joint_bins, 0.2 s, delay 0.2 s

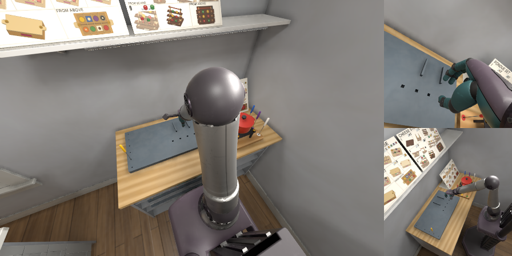R joints -8 18 -15 118 1 3 5, 541 -39 252, 8 -2 -100, 98 -18 9, 34, tips 15 23 124, 24 71 125, 6 71 125, -10 40 66, -22 39 59. Torso joints 809. Base. Camera 13 123 831, 60 -26 -76, -39 -92 0

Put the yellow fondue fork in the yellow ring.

109 131 129 124 126 128 130 90 128 128 128 128 128 128 128 128 128 128 128 128 128 128 128 128 128 128 128
